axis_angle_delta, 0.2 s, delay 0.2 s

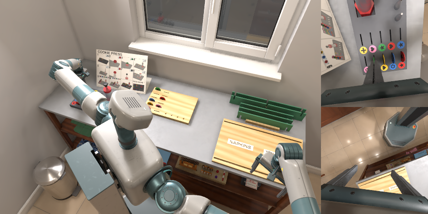R 469 -392 334, 0 0 -100, 0 100 0, 128. L 150 926 74, -2 3 -100, -85 -52 0, 1. Base. Camera -101 -451 1330, 36 53 -77, 80 -60 -4

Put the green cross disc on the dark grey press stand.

right position: 0.0 0.0 0.0
left position: 0.0 0.0 -2.1; rotation: -0.22 -0.80 0.55 0.3; gripper: 0.0
base: 0.0 0.0 0.0
